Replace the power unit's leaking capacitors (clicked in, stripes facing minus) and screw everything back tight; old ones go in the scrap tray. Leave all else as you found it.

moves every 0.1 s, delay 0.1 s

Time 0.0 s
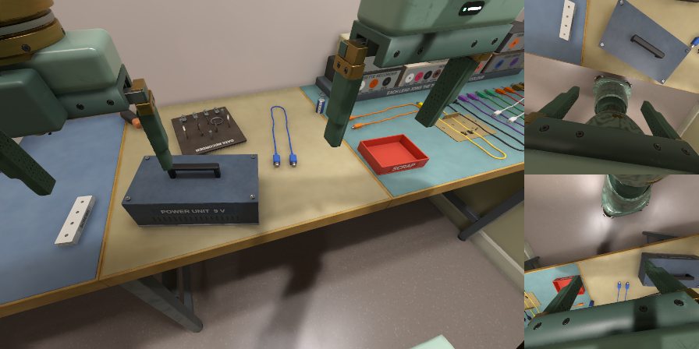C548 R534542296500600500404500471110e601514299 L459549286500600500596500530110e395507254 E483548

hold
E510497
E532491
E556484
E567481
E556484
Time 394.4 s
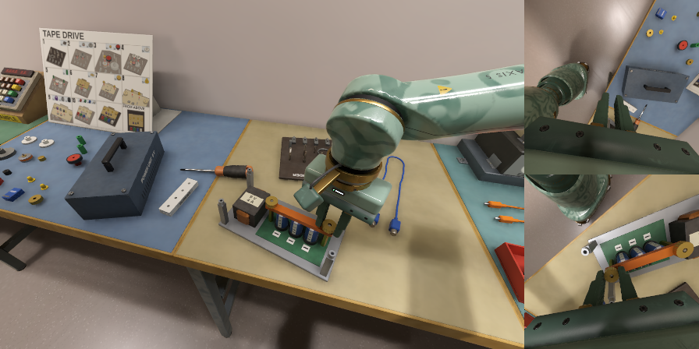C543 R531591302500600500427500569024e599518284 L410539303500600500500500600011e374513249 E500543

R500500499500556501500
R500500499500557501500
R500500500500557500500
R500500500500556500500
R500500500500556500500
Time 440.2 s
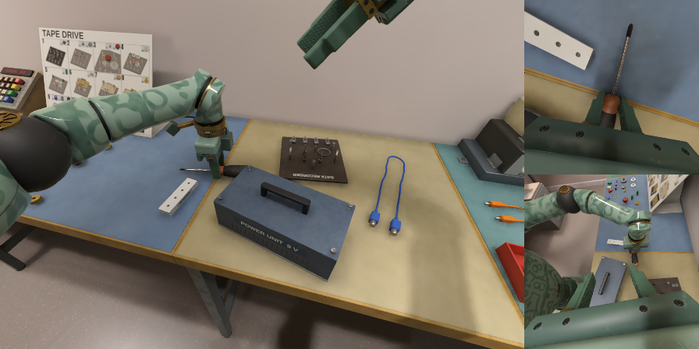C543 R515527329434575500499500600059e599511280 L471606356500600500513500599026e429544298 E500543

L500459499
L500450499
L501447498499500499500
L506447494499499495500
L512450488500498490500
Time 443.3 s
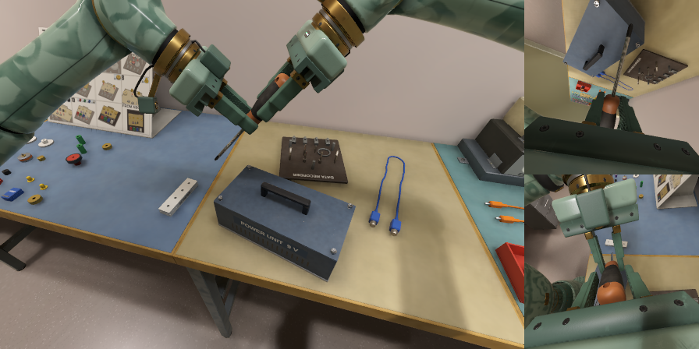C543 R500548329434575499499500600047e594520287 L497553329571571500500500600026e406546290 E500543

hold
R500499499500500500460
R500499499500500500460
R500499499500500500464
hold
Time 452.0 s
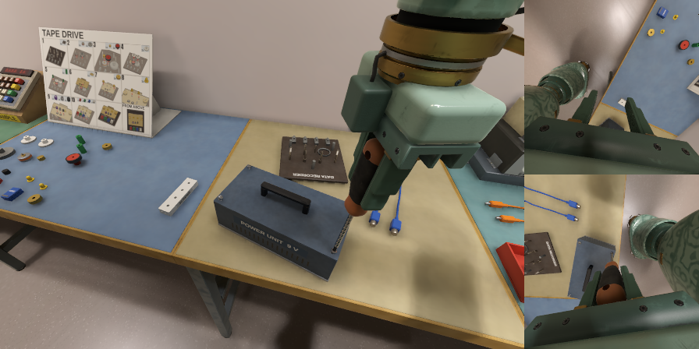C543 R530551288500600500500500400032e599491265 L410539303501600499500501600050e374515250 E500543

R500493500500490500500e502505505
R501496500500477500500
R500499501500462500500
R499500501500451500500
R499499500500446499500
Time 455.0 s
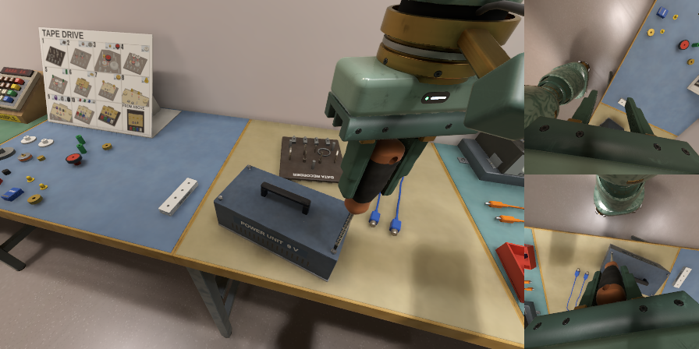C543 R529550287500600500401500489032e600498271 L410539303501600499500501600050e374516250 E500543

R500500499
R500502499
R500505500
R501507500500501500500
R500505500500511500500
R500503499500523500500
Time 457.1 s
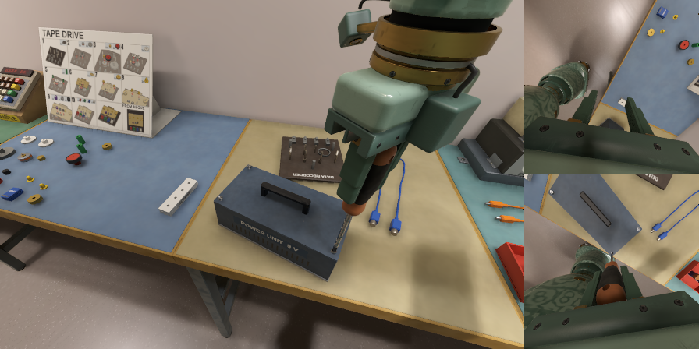C543 R529551289499600500591501541032e600498271 L410539303501600499500501600050e374516250 E500543

R502503500500556499500
R502503500499556500500
R502503500500557500500e500497497
R502503499500557500500
R501503499500557499500
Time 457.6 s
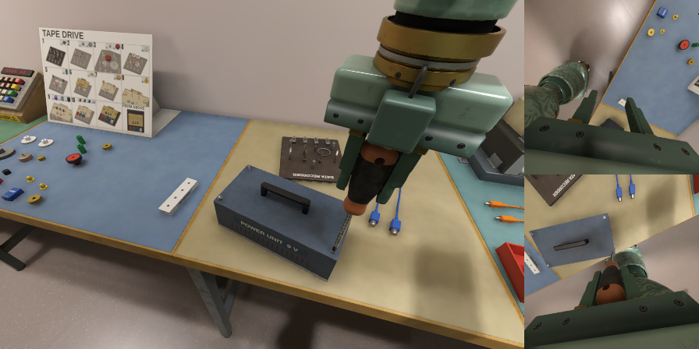C543 R529551289499600500583501445032e600497270 L410539303501600499500501600050e374516250 E500543

R501503499499557499500
R501503499499555500500
R501503499500545500500
R501502499500533500500
R501498499500518500500
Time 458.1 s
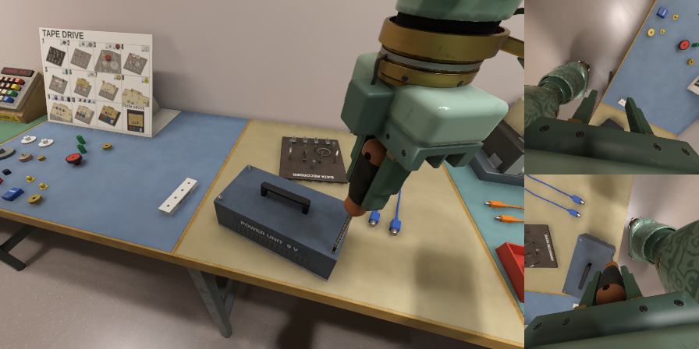C543 R530551288499600501508501400032e600496269 L410539303501600499500501600050e374516250 E500543

R501494499500505500500e499494495
R500493499500491500500
R500496499500477500500
R500499501500462499500
R500499502500451499500
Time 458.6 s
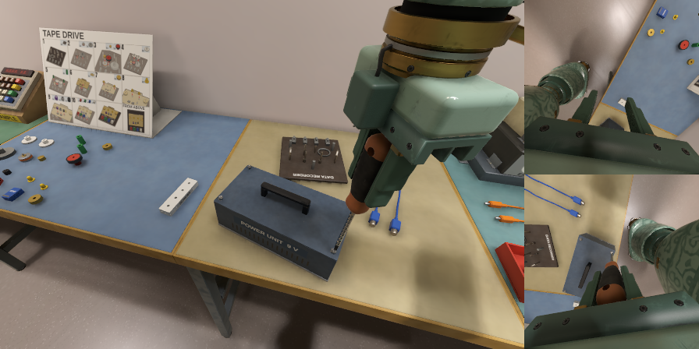C543 R530550288500600500521500402032e600495268 L410539303501600499500501600050e374516250 E500543

R499499501501446500500
R499500500501444500500
R499500500501444500500e499501501
R498499500500444500500
R498499500500444500500
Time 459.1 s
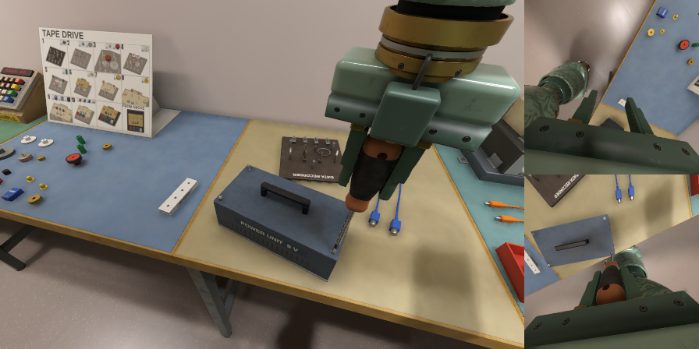C543 R529550289500600501593500463032e600496269 L410539303501600499500501600050e374515250 E500543

R499499499500444500500
R499500499501444500500
R499500499501444500500e499499500
R499499499500444500500
R499499498500444500500
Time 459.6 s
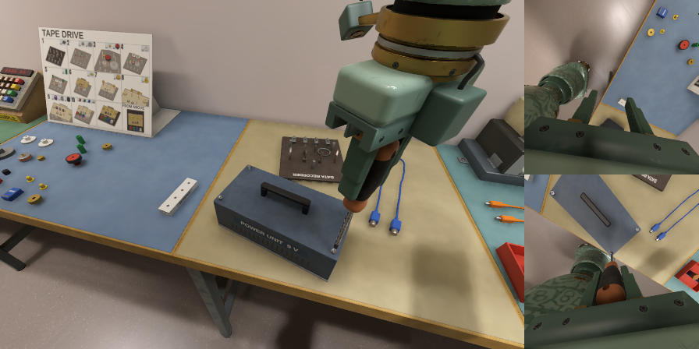C543 R529550289500600501586500551032e599497270 L410539303501600499500501600050e374515250 E500543

R499500498501444500500
R500500498501445500500
R500499498500445500500
R500499498500444499500e499499500
R500499498500444499500
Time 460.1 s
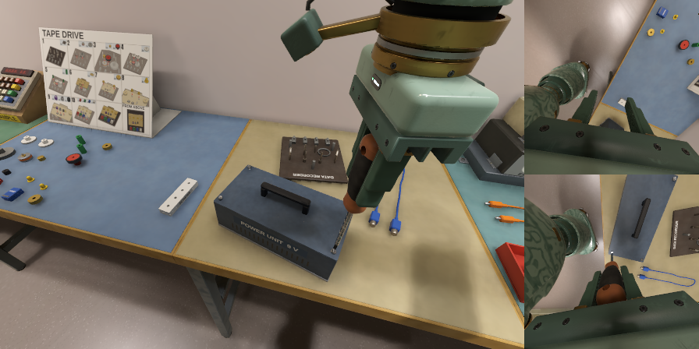C543 R528550288499600500494500600032e599498271 L410539303501600499500501600050e374516250 E500543

R501499498500444500500
R501500498500444500500
R501500499500444500500
R501499499500444500500e501499498
R502499499501446500500
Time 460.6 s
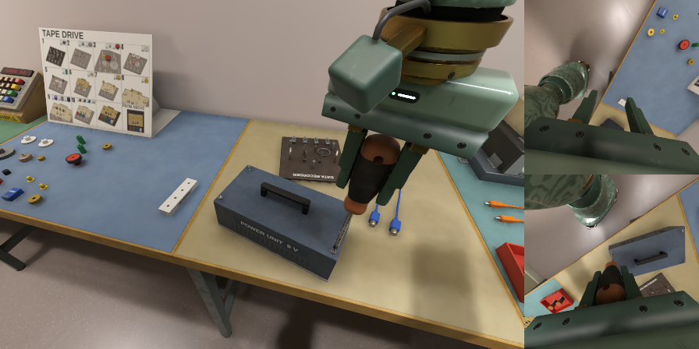C543 R529550287500600500412500547032e599499272 L410539303501600499500501600050e374516250 E500543

R502499499501455500500
R501499499500467500500
R500500499500482500500
hold
hold
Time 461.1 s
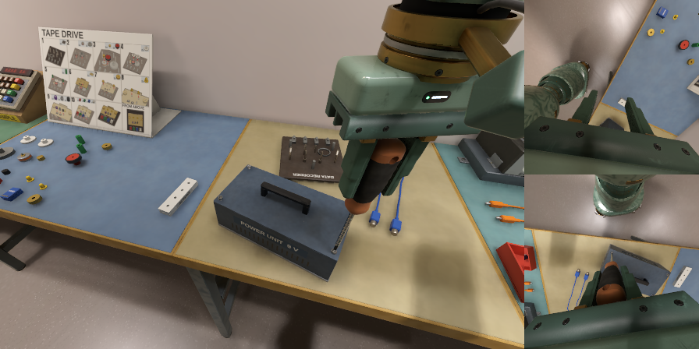C543 R529550287499600500401500489032e600499271 L410539303501600499500501600050e374515250 E500543

hold
R501500500
R501502500
R500505500
R500507500500501500500
R500505500500511500500
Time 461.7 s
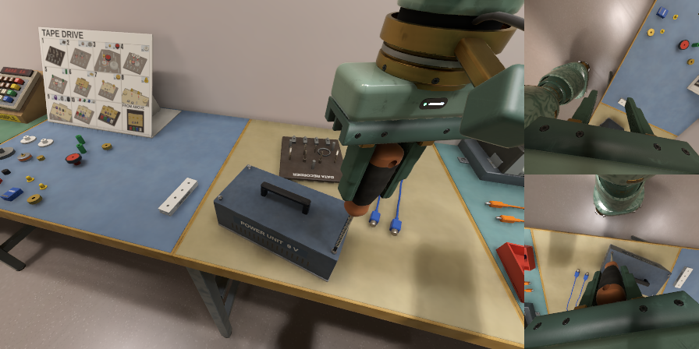C543 R529551287499600500401500489032e600499272 L410539303501600499500501600050e374515250 E500543

R500503500500523500500
R499503500500538500500
R499503500499550500500
R499503500499555500500e498498500
R499503501500556500500
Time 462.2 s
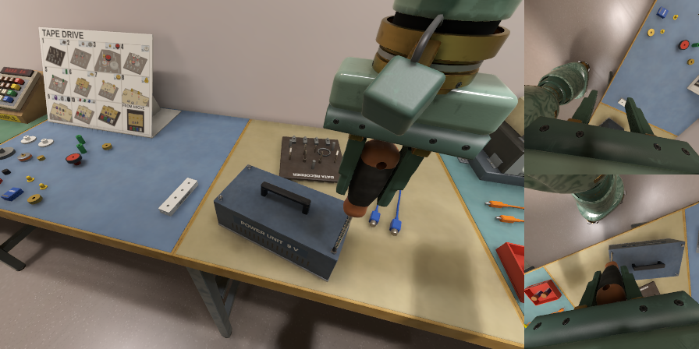C543 R529551287500600500412499547032e600500272 L410539303501600499500501600050e374515250 E500543

R499503501500557500500
R500503501500557500500
R500503501500557500500
R500503501500557500500
R500503501500557500500e499498499
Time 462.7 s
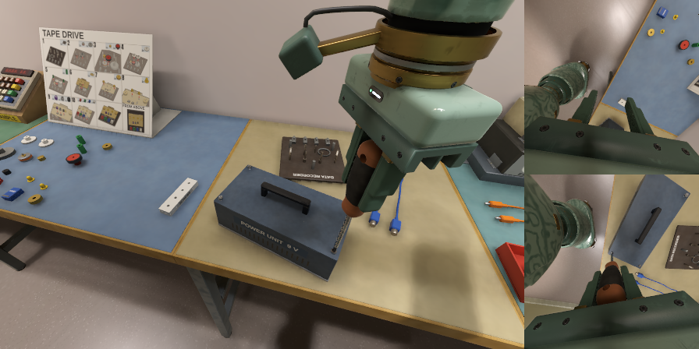C543 R528552288500600500493500600032e600499272 L410539303501600499500501600050e374516250 E500543

R501503502500556500500
R501503502500556500500
R501503501500557500500
R501503501500557500500
R502503501500557500500
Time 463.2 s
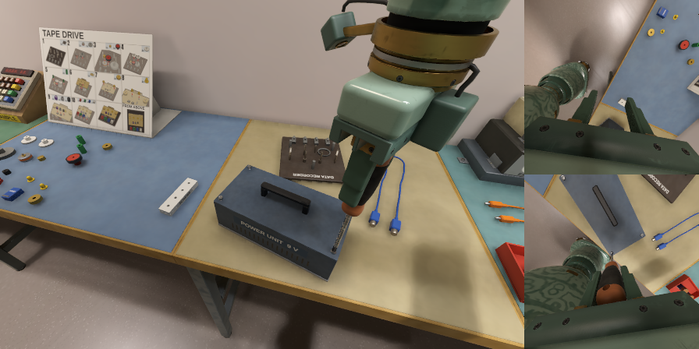C543 R529552289499600500581500559032e599499272 L410539303501600499500501600050e374516250 E500543

R502503501500557500500e501498498
R502503500500556500500
R502503500500556499500
R502503500500557499500
R502503500499557500500
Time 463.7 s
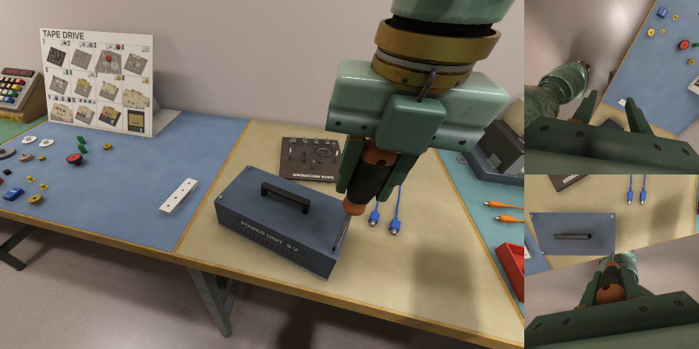C543 R529552289499600500593501463032e600498271 L410539303501600499500501600050e374516251 E500543

R502503499500557500500e501498497
R501503499500557499500
R501503499500555499500
R501503499499545499500
R501502499500533500500
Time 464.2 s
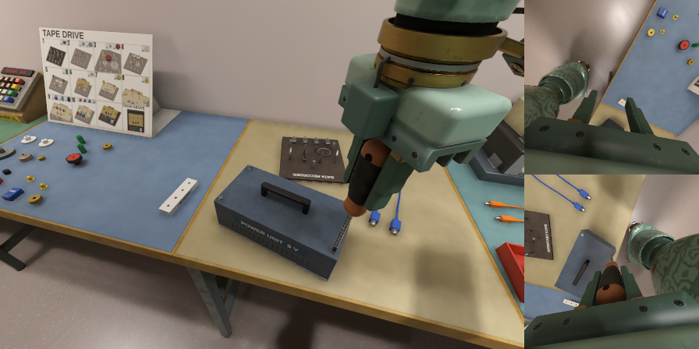C543 R530552288500600500528500404032e600497270 L410539303501600499500501600050e374516250 E500543

R501498499500518500500
R500494499500505500500
R500493500500491499500
R500496500500477499500
R500499500500462500500
